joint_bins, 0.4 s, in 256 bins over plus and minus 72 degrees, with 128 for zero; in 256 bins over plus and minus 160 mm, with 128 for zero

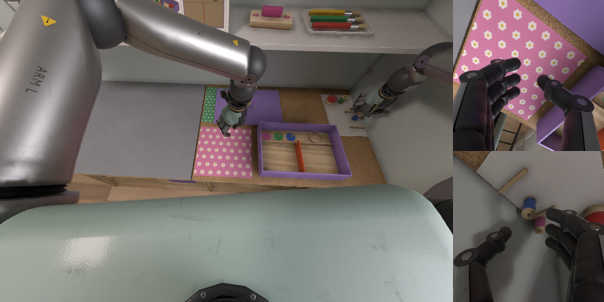R joints 103 72 -121 74 -59 -13 43, 553 -684 109, 25 -35 -90, 67 74 -10, 46, tips 0 -33 145, 23 31 147, 0 31 147, -23 31 146. L joints 107 -5 -116 93 -69 11 -61, 479 -47 123, 10 12 -99, 39 -92 -7, 22, tips 0 21 145, 23 -19 146, 0 -19 146, -23 -19 146. Torso joints 746. Base. Head -4 64. Camera 116 -8 652, 44 -3 -90, -6 -100 0

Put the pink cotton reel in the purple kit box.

112 114 130 113 146 118 152 92 128 128 128 128 128 128 128 128 128 128 128 128 128 128 128 128 128 128 128 44 128 128 128 128 128 128 128 128 128 128 128 128 128 128 128 128 128 128
